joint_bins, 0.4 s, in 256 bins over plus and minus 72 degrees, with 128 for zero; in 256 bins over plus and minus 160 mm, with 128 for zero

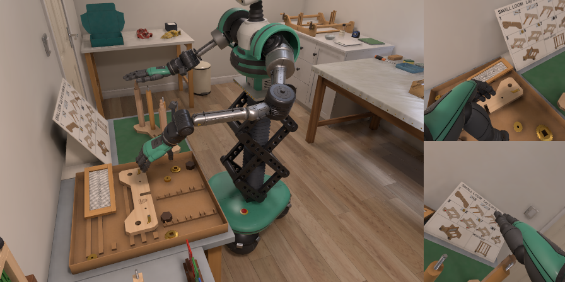R joints 59 13 -67 106 -7 -98 71, 537 30 237, 46 -7 -88, 87 -13 47, 29, tips 56 104 74, 27 143 97, 5 153 102, -18 145 98, -39 121 88. L joints 49 63 -41 72 93 -60 -4, 565 404 138, -10 -36 -93, -99 10 7, 77, tips 15 -1 124, 21 -93 125, 4 -94 125, -12 -93 122, -28 -95 107. Torso joints 297. Base. Camera 643 1254 750, -26 -80 -54, -95 31 0

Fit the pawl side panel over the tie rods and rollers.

128 128 128 128 128 128 128 78 128 128 128 128 128 128 128 128 128 128 128 128 128 128 128 142 115 116 118 92 135 139 205 128 128 128 128 128 128 128 128 128 128 128 128 128 128 128 128 128 128 128
